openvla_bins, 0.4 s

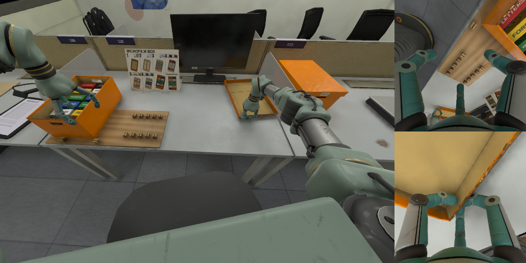R 309 -87 838, 0 61 79, 11 79 -61, 1, tips 0 -15 131, 5 3 132, -5 2 133. L -461 -82 518, 0 61 79, -90 -35 27, 100, tips 0 58 147, 50 -29 146, -50 -29 146. Base. Head -10 52. Camera 622, 0 -61 -79

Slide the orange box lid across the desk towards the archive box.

107 139 119 128 129 129 24 128 128 128 128 128 128 128 128 128 128 128 128 128 128 128 179 128 128 128 128 128 128 128 128 128 128 128 128 128 128
